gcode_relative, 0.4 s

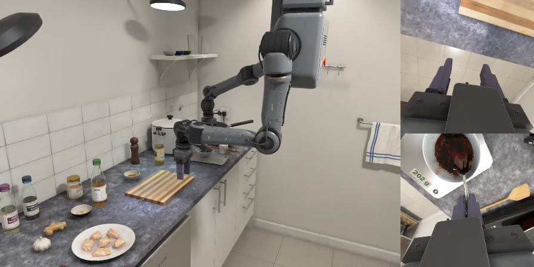R 566 -397 140, -5 -13 -99, 94 -34 0, 9. L 410 251 155, 0 0 -100, 8 -100 0, 55. Base. Camera -198 1371 708, 41 -87 -28, -90 -43 1

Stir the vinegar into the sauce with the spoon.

T1 G91 G1 X-24.5 Y22.0 Z-0.3 A0.0 B0.0 C0.0 S0.0
